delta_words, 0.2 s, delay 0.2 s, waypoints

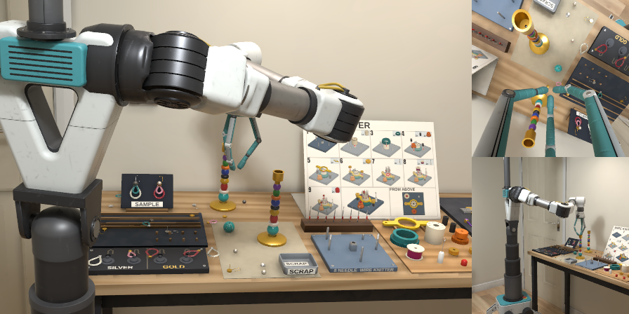R 35 539 1466, 0 100 0, -100 0 -9, 12, tips 0 -12 199, 11 6 200, -11 6 200. Base. Camera 720, 2 33 94, 100 -7 0

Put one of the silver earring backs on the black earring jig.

R left 46 down 26 near 24 tipaway 0 close 1t500501500i501500500m499500500 B500500500
